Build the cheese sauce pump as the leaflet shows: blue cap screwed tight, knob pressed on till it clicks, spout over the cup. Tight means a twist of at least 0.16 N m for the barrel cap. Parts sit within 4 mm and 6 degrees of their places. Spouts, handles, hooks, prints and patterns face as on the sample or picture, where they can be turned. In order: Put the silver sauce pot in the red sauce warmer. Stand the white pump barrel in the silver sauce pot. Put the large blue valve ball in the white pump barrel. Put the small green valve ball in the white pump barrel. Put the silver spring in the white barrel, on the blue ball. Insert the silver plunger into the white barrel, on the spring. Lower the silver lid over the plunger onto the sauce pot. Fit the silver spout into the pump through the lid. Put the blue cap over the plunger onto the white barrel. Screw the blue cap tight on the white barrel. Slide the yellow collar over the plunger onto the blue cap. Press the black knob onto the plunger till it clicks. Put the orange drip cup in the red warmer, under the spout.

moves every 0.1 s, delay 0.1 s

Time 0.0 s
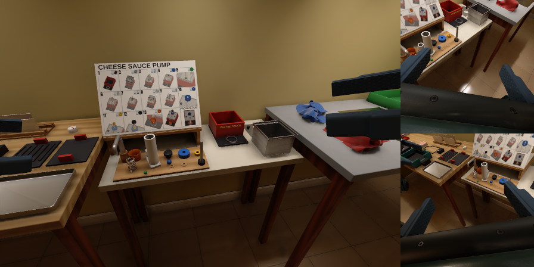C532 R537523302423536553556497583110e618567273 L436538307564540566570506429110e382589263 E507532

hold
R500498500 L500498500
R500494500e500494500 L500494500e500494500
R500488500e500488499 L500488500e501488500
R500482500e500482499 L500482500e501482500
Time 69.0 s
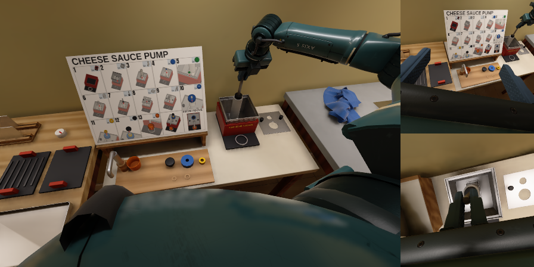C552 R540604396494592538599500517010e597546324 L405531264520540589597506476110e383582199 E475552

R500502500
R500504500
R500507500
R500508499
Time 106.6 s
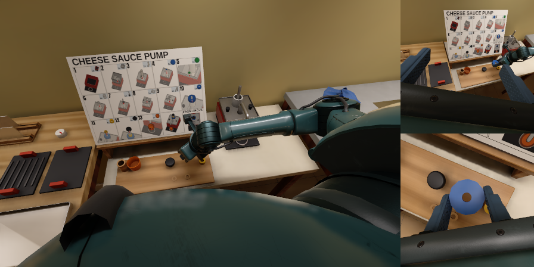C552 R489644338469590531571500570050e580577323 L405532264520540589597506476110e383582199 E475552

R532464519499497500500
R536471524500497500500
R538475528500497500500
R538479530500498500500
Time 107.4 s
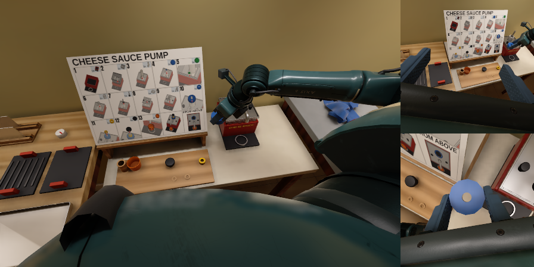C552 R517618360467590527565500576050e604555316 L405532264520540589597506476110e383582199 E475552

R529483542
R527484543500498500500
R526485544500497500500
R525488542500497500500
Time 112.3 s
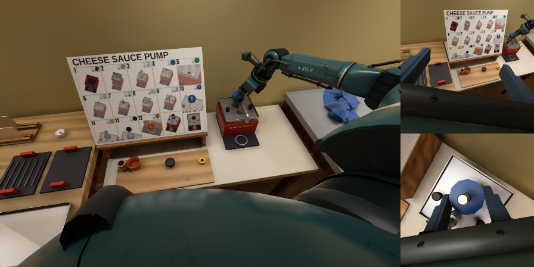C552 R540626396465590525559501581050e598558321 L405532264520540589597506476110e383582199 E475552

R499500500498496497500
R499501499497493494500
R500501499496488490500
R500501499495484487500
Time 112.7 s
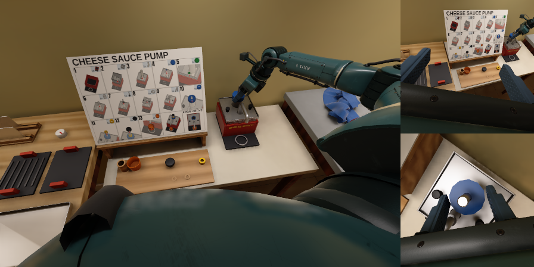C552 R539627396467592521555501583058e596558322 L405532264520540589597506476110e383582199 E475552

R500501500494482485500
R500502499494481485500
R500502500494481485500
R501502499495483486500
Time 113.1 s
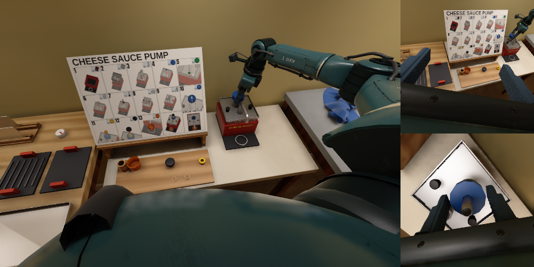C552 R540627396483598507531499595058e586558328 L405532264520540589597506476110e383582199 E475552

R500501500496487489500
R501500500497491492500
hold
R500500500500499499500
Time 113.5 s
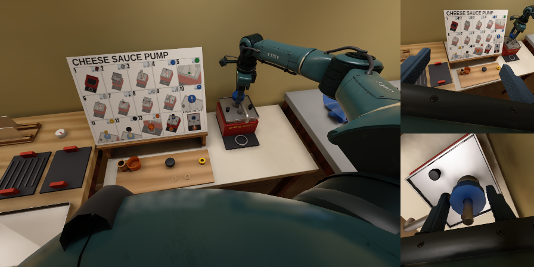C552 R540627396499600498511502599058e577558333 L405532264520540589597506476110e383582199 E475552

hold
hold
R501500501500500499500
hold
R501500501500500499500
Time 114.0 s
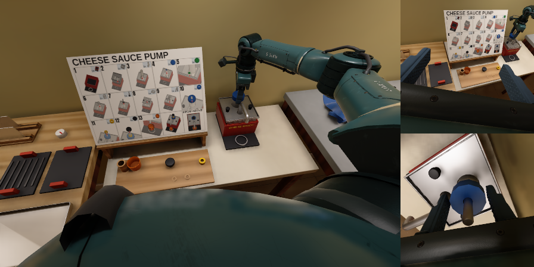C552 R540627396501600498510502599058e577558333 L405532264520540589597506476110e383582199 E475552

hold
R500500500
hold
R499500499500496500500
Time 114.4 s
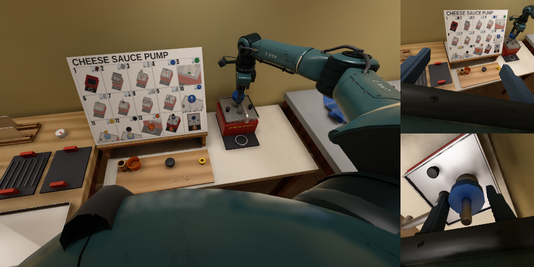C552 R540627396502600498510502599058e576557333 L405532264520540589597506476110e383582199 E475552

R500500500500478500500
R500500500500458500500
R500500500500448501500
R500500500500446501500
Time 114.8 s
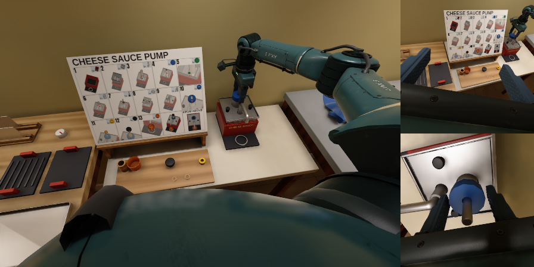C552 R540627396502600498471502596058e576557333 L405532264520540589597506476110e383582199 E475552

R501500500500445501500
R500500500500446501500
R500500500500446500500
R500500500500449500500
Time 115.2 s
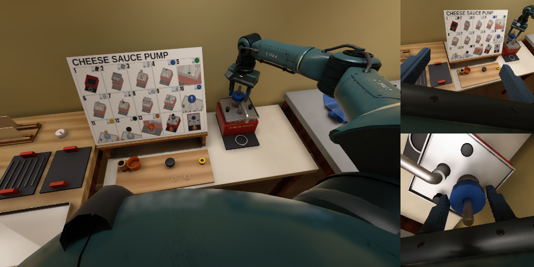C552 R540627396501600499412502547058e577557333 L405532264520540589597506476110e383582199 E475552

R500500500500467500500
R500500500500487500500
hold
hold
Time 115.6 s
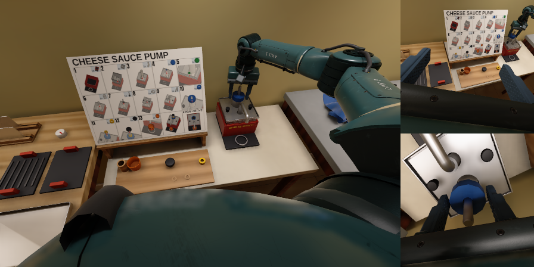C552 R540627396502600499401502510058e577557333 L405532264520540589597506476110e383582199 E475552

R500500501500519500487
R500500501500537500500
R500500500500545500500
R500500500500546500500
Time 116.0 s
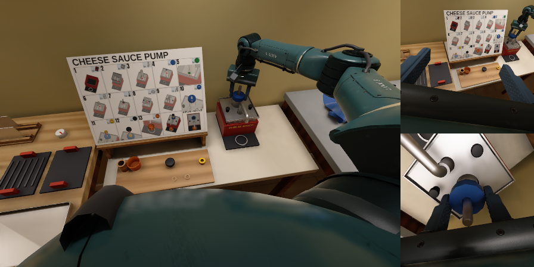C552 R540627396502600499409502542051e577557333 L405532264520540589597506476110e383582199 E475552

R500501500500546500500
R500501500500546499500
R500501500500546499490
R500501500500546499500
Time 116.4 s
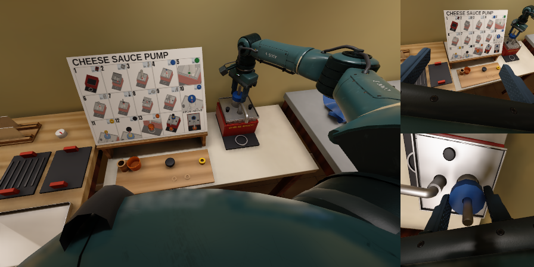C552 R540627396501600499447502585051e577557333 L405532264520540589597506476110e383582199 E475552

R500501500500546499500
R500501500500544499500
R501501500500528499500
hold
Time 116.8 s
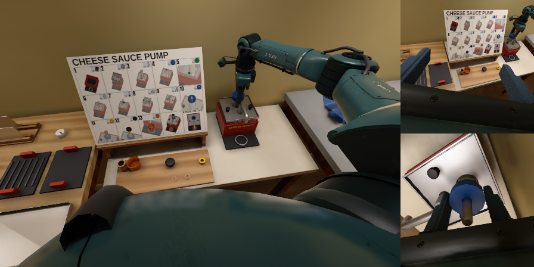C552 R540627396501600499515501599050e577558333 L405532264520540589597506476110e383582199 E475552

hold
hold
R500500500500479500510
R500500500500457500507
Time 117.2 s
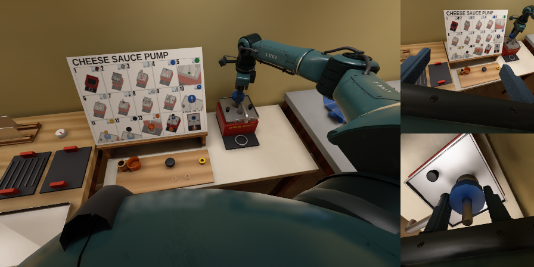C552 R540628396501600499519501598050e577558333 L405532264520540589597506476110e383582199 E475552

R500500500500446500500
R499500500500445500500
R499499500500446500500
R500499500499446500500
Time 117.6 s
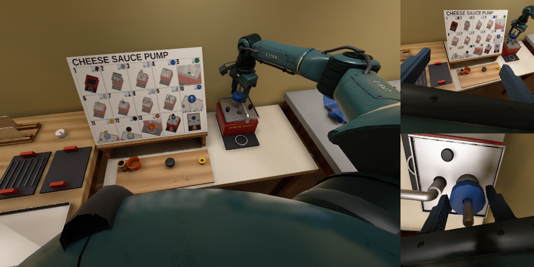C552 R540628396501600499452502588057e577558333 L405532264520540589597506476110e383582199 E475552

R500500500499446500500
R500500500500448501500
R500500500500467501500
R501500500500487500500
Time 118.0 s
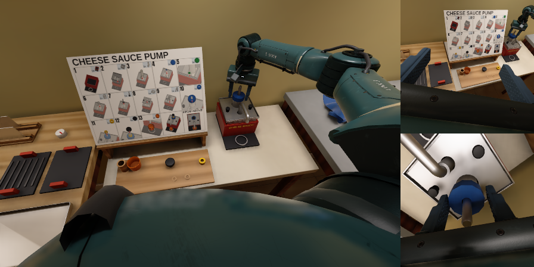C552 R540627396501600499403502524057e577557333 L405532264520540589597506476110e383582199 E475552

hold
hold
R500500500500522500488
R500500500500544500500
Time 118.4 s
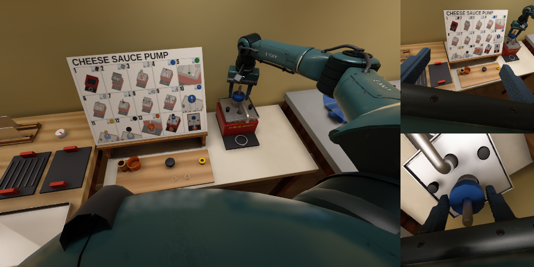C552 R540627396502600499402502522056e577557333 L405532264520540589597506476110e383582199 E475552

R500500500500554499500
R500500500500555499500
R500501500500554499500e500498500
R501501500500555499490
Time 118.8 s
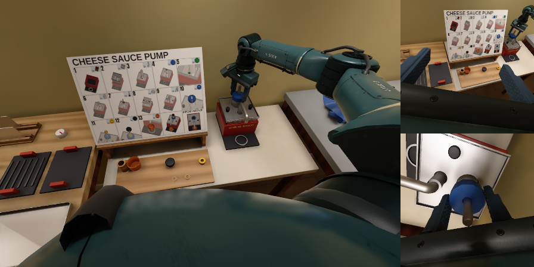C552 R540627396501600499444502583051e577558333 L405532264520540589597506476110e383582199 E475552

R501501500500555499500
R501501500500551499500
R500501500499533499500
R500500500499513499500
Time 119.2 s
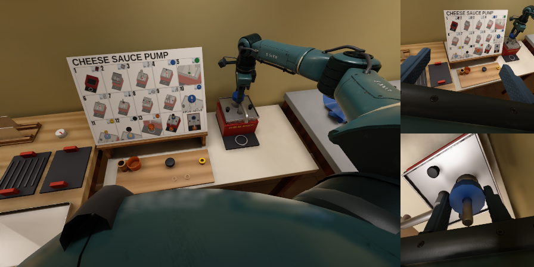C552 R540628396501600499514501599051e577557333 L405532264520540589597506476110e383582199 E475552

hold
hold
R500500500500478500510
R500500500500456500506
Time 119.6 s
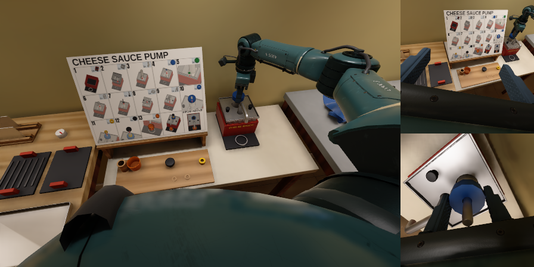C552 R540628396502600499517501599051e577557333 L405532264520540589597506476110e383582199 E475552

R500500499499446500500
R500500500499446500500
R500500500499446501500
R500500500500445501500
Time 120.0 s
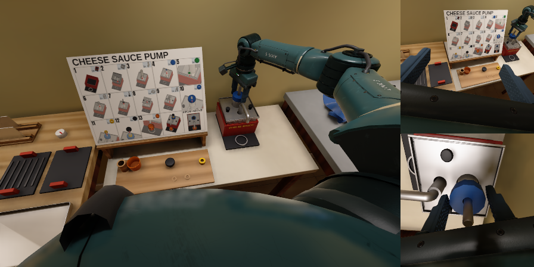C552 R540628396502600499444502583057e577557333 L405532264520540589597506476110e383582199 E475552

R500499500500445501500
R500499500500449500500
R500500500500467500500
R499500500
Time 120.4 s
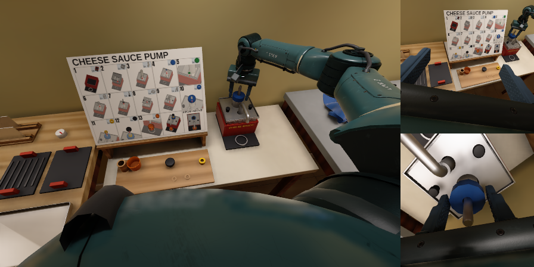C552 R541627396502600499405502531057e577557333 L405532264520540589597506476110e383582199 E475552

hold
hold
R500500500500522500488
R500500500500544500500
